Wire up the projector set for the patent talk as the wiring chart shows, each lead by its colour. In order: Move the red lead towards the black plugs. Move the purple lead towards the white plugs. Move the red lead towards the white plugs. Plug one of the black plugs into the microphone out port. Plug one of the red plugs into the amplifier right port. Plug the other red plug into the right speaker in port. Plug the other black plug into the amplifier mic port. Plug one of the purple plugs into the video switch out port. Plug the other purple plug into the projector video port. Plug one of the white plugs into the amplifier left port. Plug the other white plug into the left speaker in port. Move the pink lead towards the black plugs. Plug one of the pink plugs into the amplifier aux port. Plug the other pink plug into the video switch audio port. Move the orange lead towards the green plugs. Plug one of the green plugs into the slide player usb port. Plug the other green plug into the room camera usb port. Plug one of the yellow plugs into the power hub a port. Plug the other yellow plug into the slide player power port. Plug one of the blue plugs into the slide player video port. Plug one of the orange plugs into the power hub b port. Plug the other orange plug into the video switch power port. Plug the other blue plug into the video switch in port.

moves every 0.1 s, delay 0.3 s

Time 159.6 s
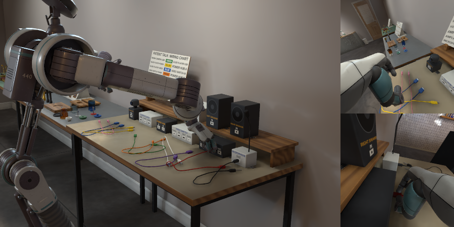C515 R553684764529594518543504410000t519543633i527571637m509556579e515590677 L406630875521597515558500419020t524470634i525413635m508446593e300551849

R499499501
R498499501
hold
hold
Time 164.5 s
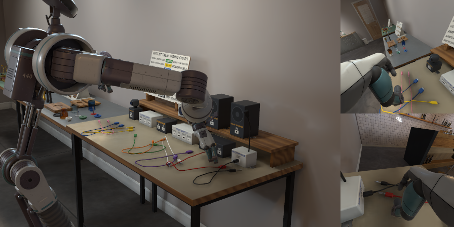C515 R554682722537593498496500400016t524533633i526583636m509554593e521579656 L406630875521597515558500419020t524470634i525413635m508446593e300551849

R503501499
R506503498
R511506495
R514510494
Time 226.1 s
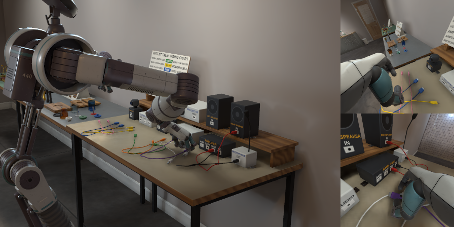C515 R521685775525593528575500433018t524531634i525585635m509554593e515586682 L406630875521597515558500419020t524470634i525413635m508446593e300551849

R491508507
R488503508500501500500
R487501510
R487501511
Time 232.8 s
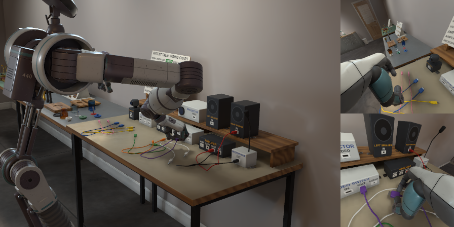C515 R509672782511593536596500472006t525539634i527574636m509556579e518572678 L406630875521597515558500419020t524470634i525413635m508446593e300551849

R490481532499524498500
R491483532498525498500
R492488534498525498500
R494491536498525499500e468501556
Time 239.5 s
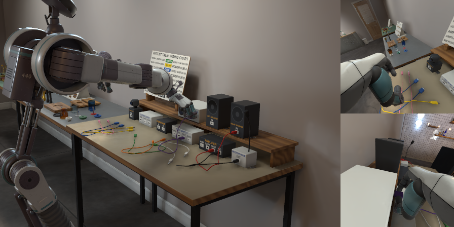C515 R532660833538592508547489412004t521541632i526575637m509556579e465585749 L406630875521597515558500419020t524470634i525413635m508446593e300551849

R508500505501500501500
R505499504
R502499502
R501498501
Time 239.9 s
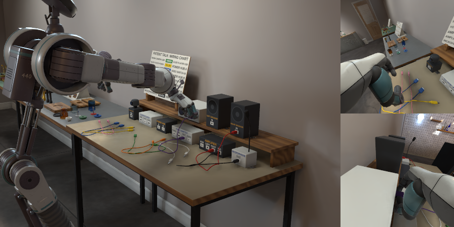C515 R533660834535593513547494412004t519541632i526575637m509556579e468584747 L406630875521597515558500419020t524470634i525413635m508446593e300551849

hold
hold
hold
hold
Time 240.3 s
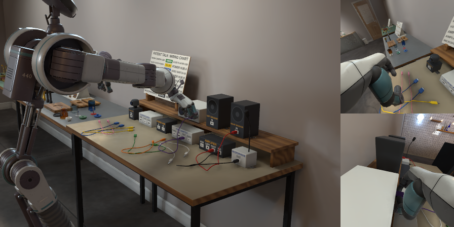C515 R533660833535593512547494412004t519541632i527575637m509556579e470583746 L406630875521597515558500419020t524470634i525413635m508446593e300551849

R500500501500500500500
hold
hold
hold
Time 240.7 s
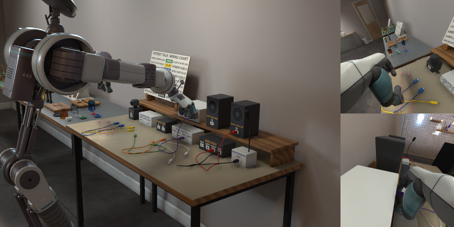C515 R532660833535593513547494412004t520541632i527575637m509556579e470583746 L406630875521597515558500419020t524470634i525413635m508446593e300551849

R500500501500500500500
hold
hold
hold
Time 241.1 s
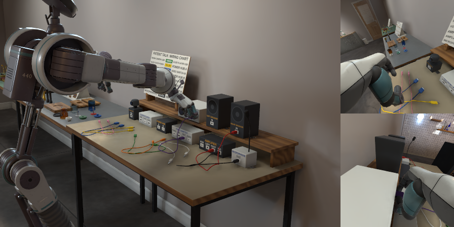C515 R532660833535593513547495412004t520541632i527575637m509556579e470583745 L406630875521597515558500419020t524470634i525413635m508446593e300551849

Rt507524487i506474483
Rt503512495i502486493
R502498501498499499500t500499500i500499500
R502498502i501500500
Ri501501500
R501500501499500500500t501500500
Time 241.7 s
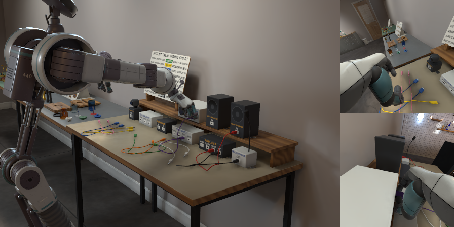C515 R533660833535593513547495412004t520541632i526575637m509556579e470583745 L406630875521597515558500419020t524470634i525413635m508446593e300551849

R500500500t501499500i500501499
Rt501494501i499505499m500500501
Rt503490501i498510498m500499507
Rt503490500i498511498m500498509
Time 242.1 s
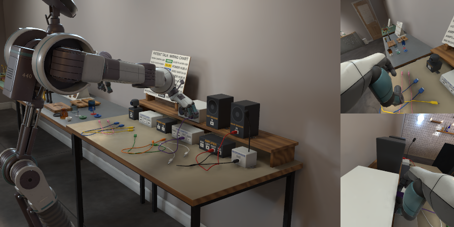C515 R533659834536593512548493412007t520539632i527577637m509556579e468583747 L406630875521597515558500419020t524470634i525413635m508446593e300551849

Rt503495500i499506499m500498509
Rt502499500i500501500m500500507
hold
Rt502500500m500501503
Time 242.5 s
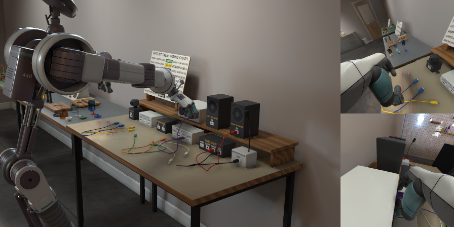C515 R533659834536593511548492412021t522529633i525588635m509554586e468583747 L406630875521597515558500419020t524470634i525413635m508446593e300551849

Ri500499500
R500497499
R498492498
R492486494t502500501e522496485
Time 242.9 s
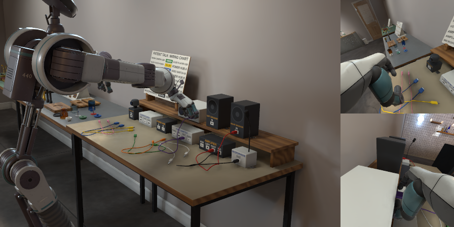C515 R533659834536593511548492412021t523529633i525587635m509554592e469583747 L406630875521597515558500419020t524470634i525413635m508446593e300551849

R482480488e533494476
R472479479t500501500e541494468
R463479471e541491465
R463483461500500501500e541482463
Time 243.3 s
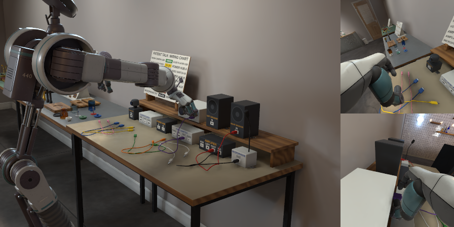C515 R529655831536593511548492412021t525529634i525586635m509554593e477582741 L406630875521597515558500419020t524470634i525413635m508446593e300551849

R470485452t499500500e541468462
R485487444499500502500e540454461
R497490440499499503500e536444461
R509491438e533447458
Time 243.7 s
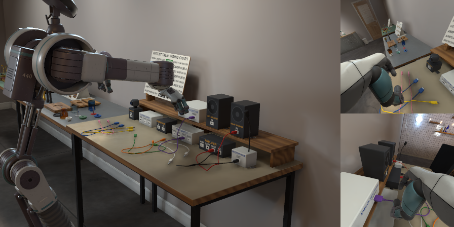C515 R516647817537592513548493413020t525530633i525586635m509554593e494574726 L406630875521597515558500419020t524470634i525413635m508446593e300550849

R514492437498500504500e530460453
R516495437498500504500e526465452
R518493439499499504500e524468449
R518493439499499503500e522475446
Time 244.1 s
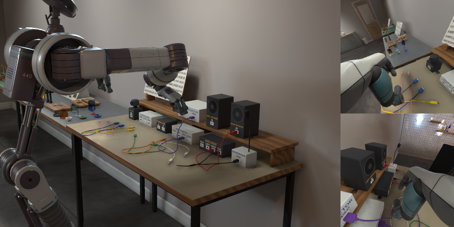C515 R517644793535593513550494413020t524530633i525586635m509554593e507555709 L406630875521597515558500419020t524470634i525413635m508446593e300551849

R518495438499499503500
R520493439499499502500
R521493439499499502500
R520494440499499502500
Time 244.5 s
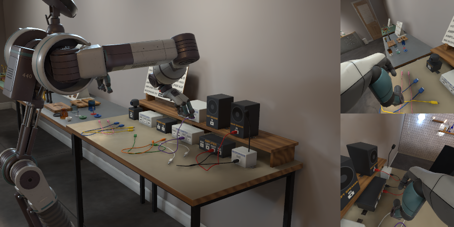C515 R524641769531594514552496414020t524530633i525586635m509554593e516545688 L406630875521597515558500419020t524470634i525413635m508446593e300551849

R520494440499499502500
R520493441499499502500e504489438
R520493441500499502500e501491435
R519493440500499502500e498499431
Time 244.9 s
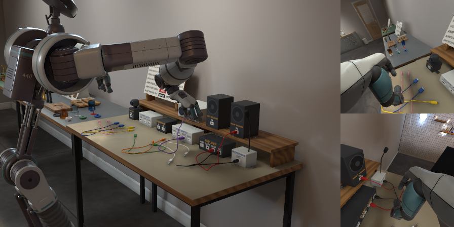C515 R531639745529595514553496416020t524530633i525586635m509554593e521541662 L406630875521597515558500419020t524470634i525413635m508446593e300551849

R519495439
R520493440499499501500
R521493440499499501500
R520494440500499502500
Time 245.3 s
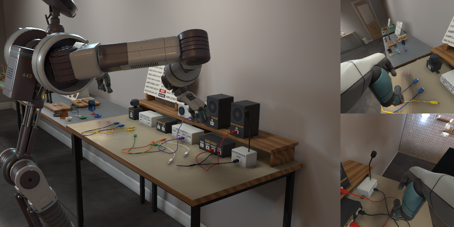C515 R539636721526595515555498416020t524530633i525586635m509554593e521540635 L406630875521597515558500419020t524470634i525413635m508446593e300551849

R519494441500499502500e479502434
R519494441
R519493441500499501500e471517435
R519493445500499501500e469521438
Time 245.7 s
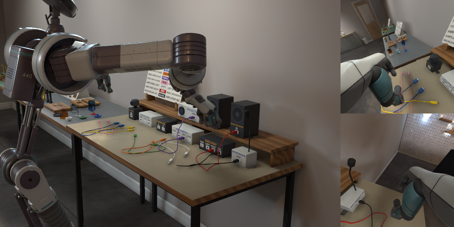C515 R547634697523596515556499417020t524530633i525586635m509554593e514540607 L406630875521597515558500419020t524470634i525413635m508446593e300551849

R516495451499499501500e472517451
R512497463499499501500e478510466
R508497476
R504498488
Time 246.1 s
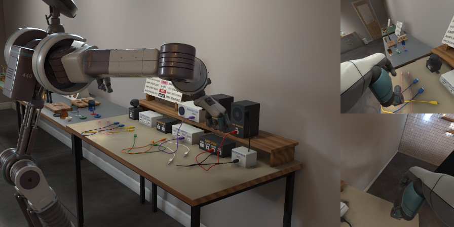C515 R554631675521597515558500418020t524530633i525586635m509554593e502547583 L406630875521597515558500419020t524470634i525413635m508446593e300551849

hold
hold
hold
hold
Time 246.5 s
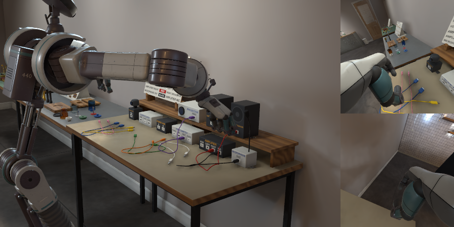C515 R556631668520597515558500419020t524530633i525586635m509554593e498549577 L406630875521597515558500419020t524470634i525413635m508446593e300550849

L503501497500502500500t500498499i500502500
L508503493500504500500i500501500
L515506487500509500500t500493498i501506498m500500498
L522508482500513500500t500499500i500501500m501500500
L529511476500517499500i500501500m500500501
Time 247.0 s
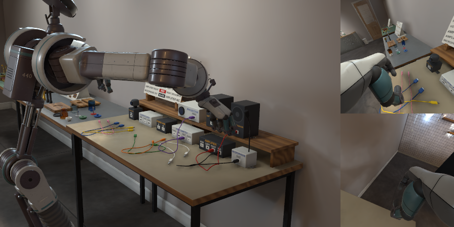C515 R556631668521597515558500419020t524530633i525586635m509554593e498549577 L407631874521597515557500418019t524469633i525414635m508446593e301550849

L534513471500520499500t501491497i502509497m500500498
L537514469500522499500t500501501i500501501m499500500e522499506
L537515469500523499500t500499500i500502500e523497506
L538515468499523499500t500504502i499496502
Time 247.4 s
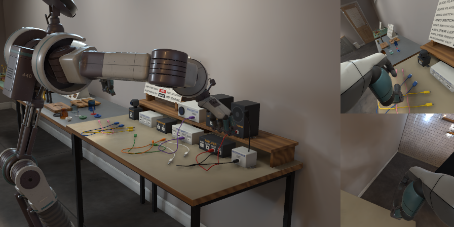C515 R556631668521597515558500419020t524530633i525586635m509554593e498549577 L417634866524597511540500409015t524467633i526417635m509446593e307550851

L537514468499523499500t500502501m500500501
L537513468500523499500
L537514468500523499500e526499505
L536515467499523499500e529499504
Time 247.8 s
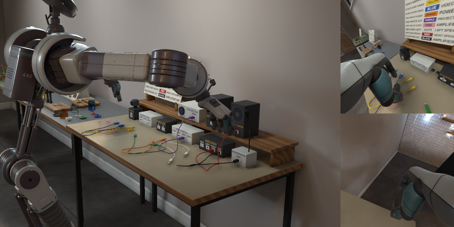C515 R556631668521597515558500419020t524530633i525586635m509554593e498549577 L431640853526597503510500401012t524465633i526419635m508446593e317550853

L536514466499522499500e525505504
L535514466499523499500e524514502
L535514466500523499500
L535515466500523498500
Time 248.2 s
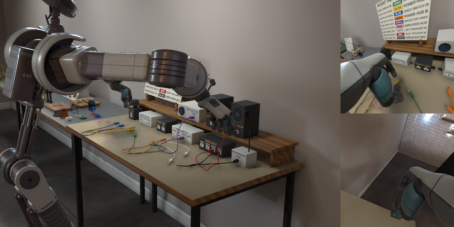C515 R556631668521597515558500419020t524530633i525586635m509554593e498549577 L446646840525597495479500402014t524466633i526418635m508446593e329550855

L536515465499523498500
L536514466499523499500e533503500
L536514466499523499500e536501499
L536514467499522499500e537503498
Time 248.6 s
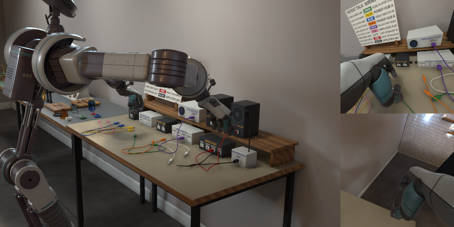C515 R556631668521597515558500419020t524530633i525586635m509554593e498549577 L460652826523597487450500413014t524466633i526418635m508446593e340554856

L537515467499522499500e533514497
L538513467499523499500e534514496
L539514468499523499500e539508494
L540514469499523499500e546500491
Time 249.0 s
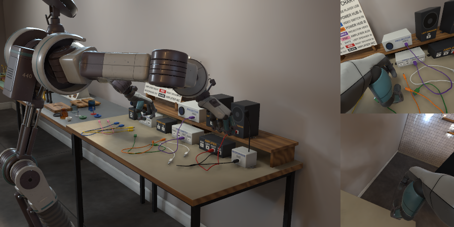C515 R556631668521597515558500419020t524530633i525586635m509554593e498549577 L474658811517596480426500433014t524466633i526418635m508446593e355556855

L542514470499522499500e546503489
L543513471499522499500e547504486
L542515471499522499500e553498482
L544513472500522499500e561485476
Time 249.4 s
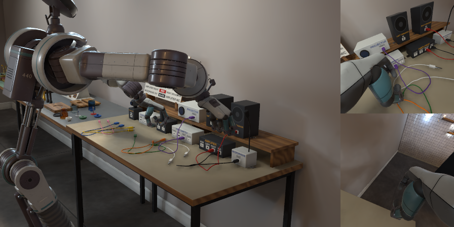C515 R556630668521597515558500419020t524530633i525586635m509554593e498549577 L489663798510596475408499460014t524466633i526418635m508446593e373557852

L542513474500521499500e563483472
R501501499 L534510479500516499500e550488475
L524506486500511499500e535490480
L516504490500508499500e528490481
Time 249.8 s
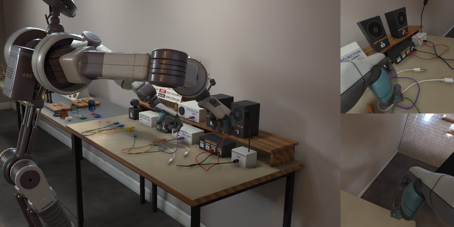C515 R556630669521597515558500419020t524530633i525586635m509554593e498549577 L505669786502596473401499490014t524466633i526418635m508446593e396554842

L514505491499507500500e528489480
L515505491500507500500
L517512488500508500500
L518519485500509500500e495557504
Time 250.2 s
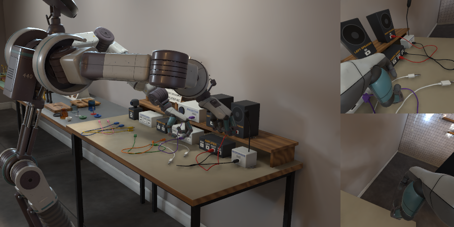C515 R556630668521597515558500419020t524530633i525586635m509554593e498549577 L514672780499596473400500506014t524466633i526418635m508446593e410549834

L513523486499508500500e492561503
L506520492e495541500
L502510496e497519499
L499506498
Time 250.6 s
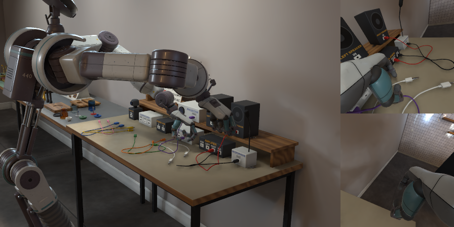C515 R556631668520597515558500419020t524530633i525586635m509554593e498549577 L521678774494596473401499517014t524466633i526418635m508446593e411566833

hold
L500501500
hold
hold
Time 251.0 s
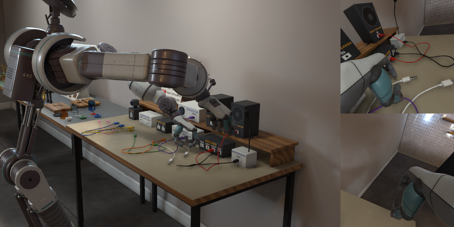C515 R556630668521597515558500419020t524530633i525586635m509554593e498549577 L522682773495596473402500519014t524466633i526418635m508446593e410571833

hold
L500501497
L501503494e501505499
L503506489e503510497
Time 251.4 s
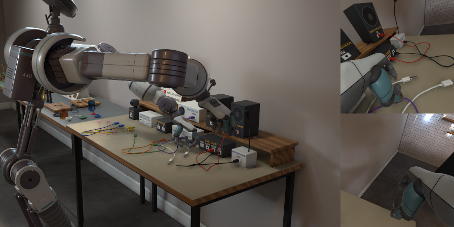C515 R556631668521597515558500419020t524530633i525586635m509554593e498549577 L522682773495596473402500519014t524466633i526418635m508446593e410571833

L504511486501499500500e507510494
L505514486e510507491
L503517490
L500515495500499500500
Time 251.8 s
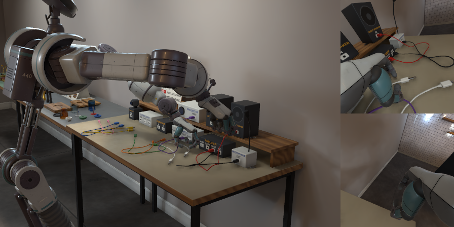C515 R556631668521597515558500419020t524530633i525586635m509554593e498549577 L522684770495596473402500519014t524466633i526418635m508446593e412574831

L500510498
L500504500
hold
hold
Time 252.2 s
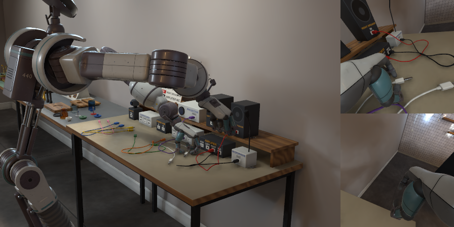C515 R556631668521597515558500419020t524530633i525586635m509554593e498549577 L523690767495596473402500518014t524466633i526418635m508446593e414576829

Lt499500501i500499501
hold
L500502500
L500500500t499501501
L500499500i499499501
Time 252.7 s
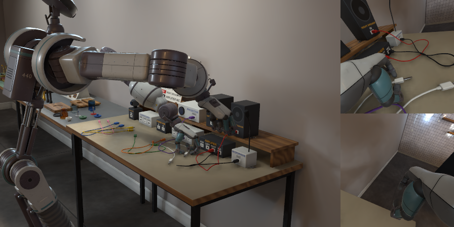C515 R556631668521597515558500419020t524530633i525586635m509554593e498549577 L523690767495596473402500518013t525466633i526418635m508446593e414577829

L500499501t499501501
hold
hold
hold
Li500500499
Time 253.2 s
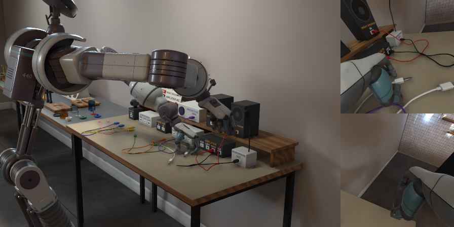C515 R556631668521597515558500419020t524530633i525586635m509554593e498549577 L523689767495596473402500518014t524466634i526417636m508446593e414576829

Lt500498500i500503499
Lt501495500i501506500
Li501505500
Li501505500
Li501505500
Lt500499499i500505500
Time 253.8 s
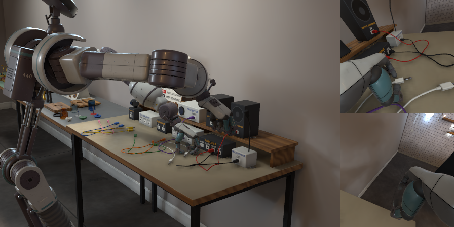C515 R556631668521597515558500419020t524530633i525586635m509554593e498549577 L523689767495596473402500518010t524463634i526421636m508446593e414576829

Lt500498499i500505500
Lt500496500i500505500
Li501505500
Lt500496498i501505497m500500499
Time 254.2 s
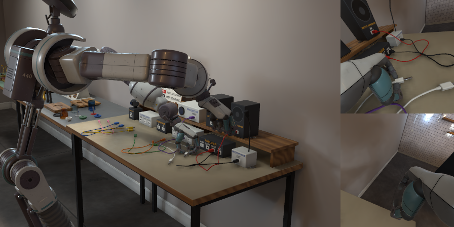C515 R556631668521597515558500419020t524530633i525586635m509554593e498549577 L523689767495596473402500518004t524461633i527427636m508446593e414576829

Lt502486492i503514491m500500497
Lt503476486i505522484m500501496
Lt503474485i505524483m500500496
Lt504473485i506526482m500500496
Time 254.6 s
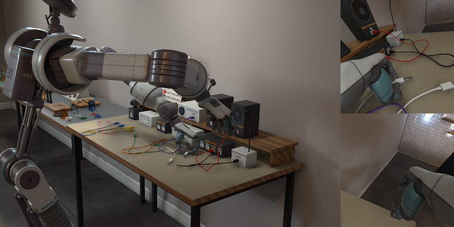C515 R556631668521597515558500419020t524530633i525586635m509554593e498549577 L523689767495596473402500518001t524459633i527429636m508446592e414576829

Lm501500496
Lm501500496
Lt504473484m500500496
hold
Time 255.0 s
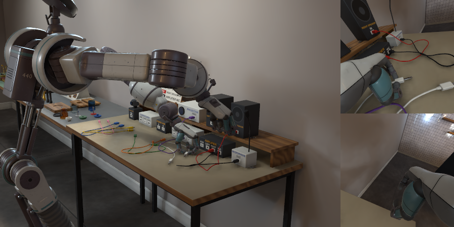C515 R556631668521597515558500419020t524530633i525586635m509554593e498549577 L523689767495596473402500518000t525458633i527429636m508446587e414576829

Lm500500496
hold
hold
L500496501m500499498
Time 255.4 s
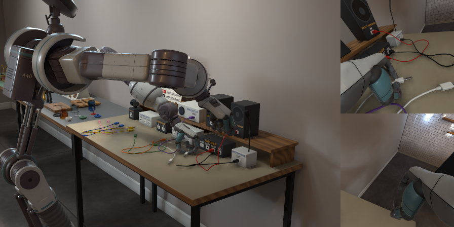C515 R556631668521597515558500419020t524530633i525586635m509554593e498549577 L523689767495596473402500518000t524458633i527430636m509446583e414576829

L500490501
L500479502500498500500
L498473501500495500500
L495476498500490501500e492484508
